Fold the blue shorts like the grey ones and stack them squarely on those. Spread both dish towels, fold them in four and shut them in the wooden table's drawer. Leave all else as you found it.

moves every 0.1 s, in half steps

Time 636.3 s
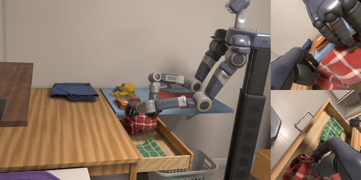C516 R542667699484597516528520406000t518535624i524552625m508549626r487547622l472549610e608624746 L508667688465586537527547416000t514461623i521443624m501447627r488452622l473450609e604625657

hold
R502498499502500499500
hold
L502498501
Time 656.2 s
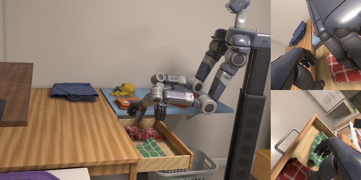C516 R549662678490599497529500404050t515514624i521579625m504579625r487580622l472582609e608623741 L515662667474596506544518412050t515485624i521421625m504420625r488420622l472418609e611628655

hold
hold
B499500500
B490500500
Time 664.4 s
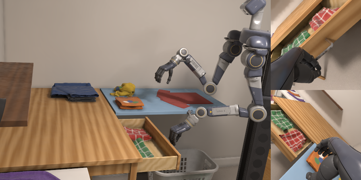C516 R557622741485598490419482444060t515509624i521584625m504584625r487585622l472587609e637629752 L572693660490599498598510517000t515457624i521446625m504453624r488451621l472447609e679632650

L445498482501500502500
L445498482
L445498482
L445498482
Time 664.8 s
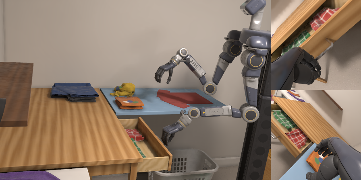C516 R557622741485598490419482444060t515509624i521584625m504584625r487585622l472587609e637629752 L560693656489599498598511517000t515458623i521447625m504454624r488451621l472447609e669634651

L445498482
L445498482501498502500
L445498482
L447498481
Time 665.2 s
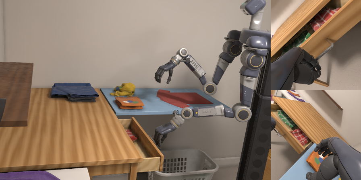C516 R557622741485598490419482444060t515509624i521584625m504584625r487585622l472587609e637629752 L549693653489599498598511518000t515458623i521447625m504454624r488451621l472447609e658634651

L447498481
L445498482
L445498482
L446498484
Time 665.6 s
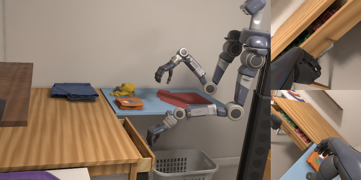C516 R557622741485598490419482444060t515509624i521584625m504584625r487585622l472587609e637629752 L538693649489599498598511518000t515458623i521447625m504454623r488451621l472447609e647633650

L446498484t501497499m499496502
L445498482501500502500
L448498483
L457498485
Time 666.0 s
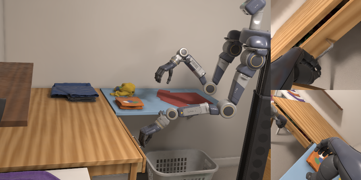C516 R557622741485598490419482444060t515509624i521584625m504584625r487585622l472587609e637629752 L529693647488599498598512518000t516458623i521447625m504454624r488451621l472447609e636630649

L465498487
L470498487t500496499
L472498489m500496501
L477498492
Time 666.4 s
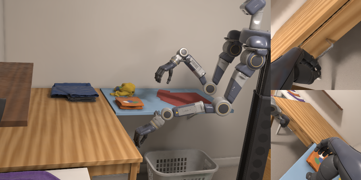C516 R557622741485598490419482444060t515509624i521584625m504584625r487585622l472587609e637629752 L521693644488599498598512518000t516458624i521447625m504454624r488451621l472447609e629627649

L484498494
L486498495
L486498495
hold
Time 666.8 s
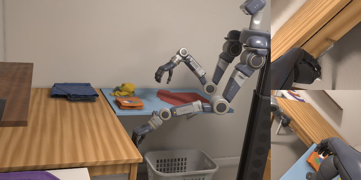C516 R557622740485598490419482444060t515509624i521584625m504584625r487585622l472587609e637629752 L519693643488599498598512519000t516457624i521447625m504454623r488451621l472447609e626626648

hold
hold
L493498498
L489498497
